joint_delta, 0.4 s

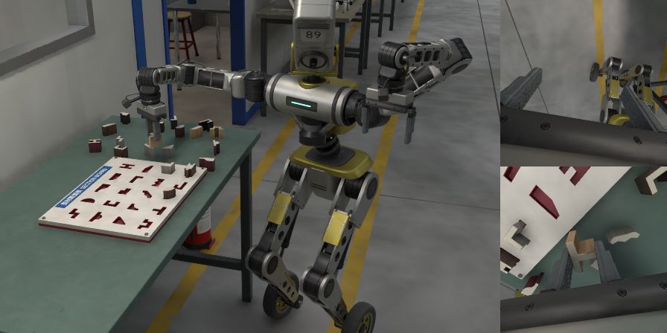R joints 86 86 -72 107 94 -104 33, 357 -435 107, 0 0 -100, -20 -98 0, 31. L joints 13 134 6 103 137 -98 13, 302 385 294, 0 0 -100, 0 -100 0, 110. Torso joints 288. Base. Camera 1714 1011 907, -72 -55 -42, -60 80 -1

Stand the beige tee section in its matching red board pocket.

R529326471428484499507469 L499500502498500498500500 T499
